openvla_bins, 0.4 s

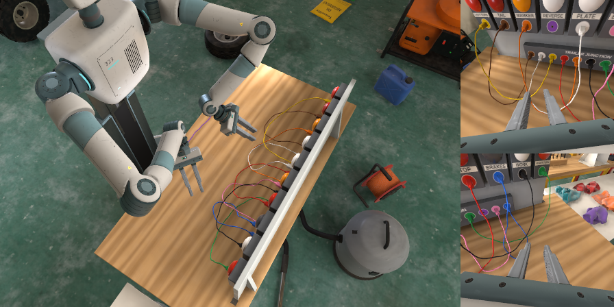R -135 147 1369, 28 90 32, -93 34 -15, 32. L 98 -82 1496, 71 41 57, -14 88 -46, 32. Base. Camera 1446, -2 -46 -89

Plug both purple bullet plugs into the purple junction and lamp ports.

88 85 178 130 150 171 63 123 64 173 128 107 88 63 128 128 128
